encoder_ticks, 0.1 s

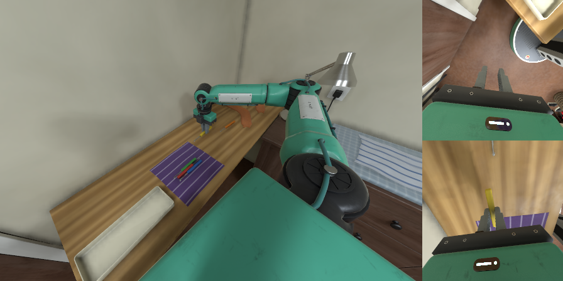R joints 85 69 -92 104 -94 84 -64, 547 -426 899, 1 -1 -100, -99 -15 0, 12. L joints 17 84 -12 139 90 -98 -4, 351 376 962, -1 0 -100, -81 -58 0, 26. Torso joints 600. Base. Head -43 45. Camera 113 -56 1393, 51 -49 -71, -69 -73 0
3020,2837,1003,3232,980,3008,1324,12,2240,3001,1915,3632,3075,931,2008,26,600,0,0,2048,1554,2559

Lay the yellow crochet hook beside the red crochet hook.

3024,2817,997,3303,973,3013,1420,0,2242,3001,1916,3632,3077,929,2008,26,598,0,0,2048,1555,2559
